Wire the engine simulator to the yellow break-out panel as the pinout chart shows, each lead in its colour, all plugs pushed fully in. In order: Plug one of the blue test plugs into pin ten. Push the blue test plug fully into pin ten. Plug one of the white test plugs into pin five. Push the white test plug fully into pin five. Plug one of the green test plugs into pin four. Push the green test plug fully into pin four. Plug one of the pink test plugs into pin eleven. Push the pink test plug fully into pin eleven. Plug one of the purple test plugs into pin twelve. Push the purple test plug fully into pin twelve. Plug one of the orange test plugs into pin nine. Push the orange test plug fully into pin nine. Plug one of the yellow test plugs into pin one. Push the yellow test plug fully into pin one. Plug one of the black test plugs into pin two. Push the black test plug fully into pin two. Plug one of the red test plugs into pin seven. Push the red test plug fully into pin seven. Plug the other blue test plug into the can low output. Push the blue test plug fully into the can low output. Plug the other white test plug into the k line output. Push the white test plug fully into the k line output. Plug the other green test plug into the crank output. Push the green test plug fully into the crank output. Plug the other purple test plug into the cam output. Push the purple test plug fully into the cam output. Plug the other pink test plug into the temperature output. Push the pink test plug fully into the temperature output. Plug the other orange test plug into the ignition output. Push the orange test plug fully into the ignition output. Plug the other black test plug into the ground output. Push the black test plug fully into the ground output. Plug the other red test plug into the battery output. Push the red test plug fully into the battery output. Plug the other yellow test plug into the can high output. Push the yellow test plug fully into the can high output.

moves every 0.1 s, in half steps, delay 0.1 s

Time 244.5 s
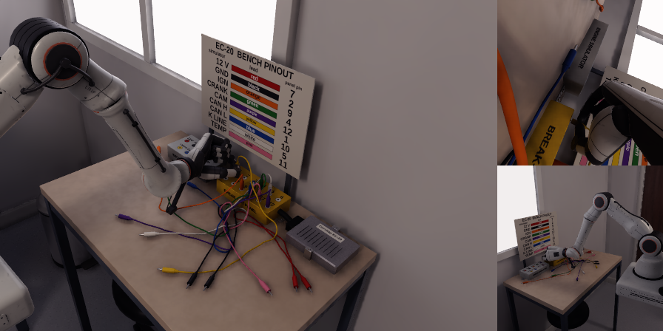C534 R504674505593527527473497596000t524554654i526579656m509564589r485561579l468559572e420563420

Rt506516491i503486492
Rt506518489i504483490
Rt506521488i504481489
Rt504513493i503488493
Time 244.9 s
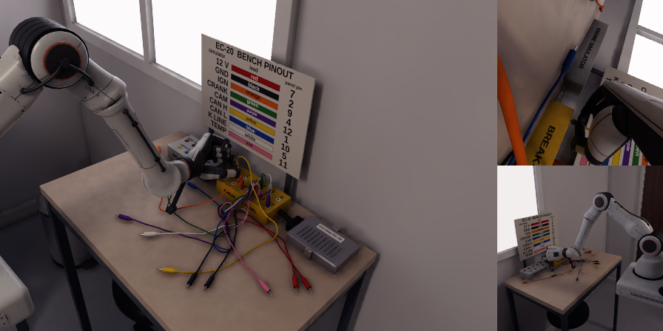C534 R504674505593527527473497596000t525554654i526579656m509564588r485561579l468559572e420563420

Rt501502499i501498499
R499498496t500499500i500501500l500500501
Rt500498500i499502500l500500501
R502494498499500504500t500498500i499502500l501500500
